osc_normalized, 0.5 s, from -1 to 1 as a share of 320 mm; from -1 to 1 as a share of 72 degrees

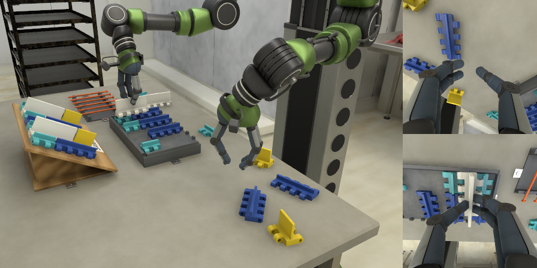R 457 -200 110, 0 0 -100, 14 -99 0, 2, tips 0 -9 145, 12 12 146, -12 8 147. L 377 238 90, 0 -1 -100, 67 -75 1, 22, tips 0 20 146, 12 -19 146, -12 -19 146. Base. Camera 802 807 482, -46 -78 -42, -86 50 1

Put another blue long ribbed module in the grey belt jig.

[-0.001, 0.004, -0.010, 0.000, 0.000, 0.000, 1.00, 0.000, 0.000, 0.000, 0.000, 0.000, 0.000, 0.000, 0.000, 0.000, -0.010, 0.123, -0.063, 0.002, 0.004, 0.022, 0.66, 0.000, 0.000, 0.000, 0.000, 0.000, 0.000, 0.000, 0.000, 0.000, 0.000, 0.000, 0.000]
